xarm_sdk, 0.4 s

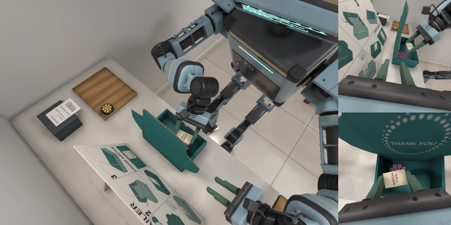R 541 45 115, 45 22 -86, 43 -90 0, 58. L 596 242 182, 13 -86 -50, -99 -15 1, 30. Base. Camera 800 224 811, -34 -36 -87, -79 61 6
right.set_servo_cartesian([541.1, 44.6, 114.9, -179.9, -30.2, 25.7])
right.set_gripper_position(449)
left.set_servo_cartesian([595.7, 241.6, 182.3, 179.4, -60.0, -80.6])
left.set_gripper_position(229)
base.move(0.0, 0.0, 0.0)

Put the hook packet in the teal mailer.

right.set_servo_cartesian([550.0, 44.7, 79.5, -179.9, -26.9, 25.7])
right.set_gripper_position(373)
left.set_servo_cartesian([595.8, 241.2, 182.1, 179.4, -60.0, -80.5])
